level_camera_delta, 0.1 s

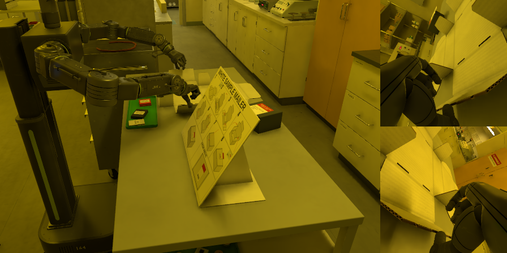R 3 563 1215, 41 91 11, 27 -24 93, 22, tips 11 17 89, 13 65 91, 5 37 62, -8 34 56, -17 33 50. L -58 563 1652, 42 91 0, -52 24 82, 22, tips 13 -17 89, 13 -66 91, 5 -37 62, -8 -34 55, -18 -32 50. Base. Camera 621, -1 49 87, 100 2 0

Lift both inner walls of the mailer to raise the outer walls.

R497491534501502501498t507501499i500500500m500500501r500500500l500500500 L505491467499499501498t506499499i500500499m500500501r500500501l500500500 B500500500
